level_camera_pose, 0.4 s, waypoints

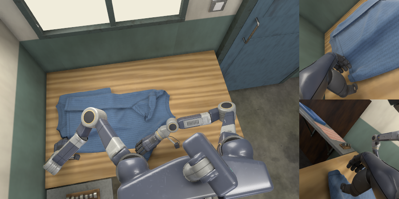R -11 1265 204, -38 88 -27, -72 -47 -51, 45, tips 15 16 125, 21 77 125, 4 77 125, -12 77 122, -28 80 109. L -440 1276 223, 0 100 -1, 18 -1 -98, 46, tips 15 -17 124, 21 -77 126, 4 -77 125, -13 -78 122, -27 -79 109. Base. Camera 1314, 1 92 39, 100 -2 0
R497816301462588473428453449045t500500500i500500500m500500500r500500500l500500500 L390819306500600499518499402046t500500500i500500500m500500500r500500500l500500500 B500500500

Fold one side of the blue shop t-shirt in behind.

R506800307468593482417463457046r500499500 L394799309500600499511499401046r500499501l500501501
